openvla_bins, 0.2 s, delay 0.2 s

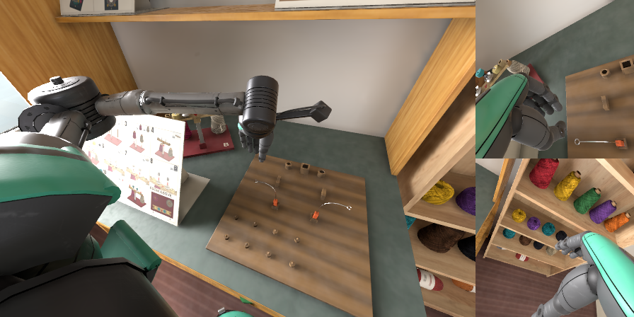R 486 76 -18, 6 73 68, 61 -57 56, 96, tips 15 -12 123, 21 106 124, 4 106 125, -13 107 122, -28 104 102. L 61 -11 494, 5 73 68, -2 68 -73, 17, tips 15 -34 123, 21 -63 125, 4 -67 125, -12 -68 122, -28 -70 109. Base. Head 37 38. Camera 508, -6 -73 -68

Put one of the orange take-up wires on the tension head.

128 128 128 128 128 128 255 128 128 128 128 128 128 128 128 128 128 128 128 128 128 128 138 158 140 128 134 136 70 128 128 128 128 128 128 128 128 128 128 128 128 128 128 128 128 128 128 128 128
